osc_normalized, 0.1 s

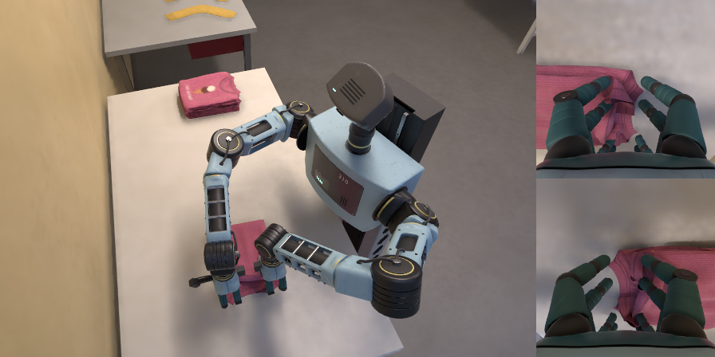R 513 34 34, 0 0 -100, -33 -95 0, 39, tips 19 -27 131, 19 28 131, -19 27 131, -19 -27 131. L 393 74 34, 0 0 -100, 32 95 0, 38, tips 19 27 131, 19 -27 131, -19 -27 131, -19 27 131. Base. Camera 654 431 1057, -36 -51 -78, -81 58 0

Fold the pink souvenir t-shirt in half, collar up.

[0.007, 0.022, -0.005, 0.000, 0.000, 0.000, 0.30, 0.000, 0.000, 0.000, 0.000, 0.000, 0.000, 0.000, 0.000, 0.000, 0.000, -0.006, 0.000, 0.005, 0.021, -0.001, 0.000, 0.000, 0.000, 0.28, 0.000, 0.009, 0.000, 0.000, 0.000, 0.000, 0.000, -0.009, 0.000, 0.000, 0.000, 0.000, 0.000, 0.000, 0.000]
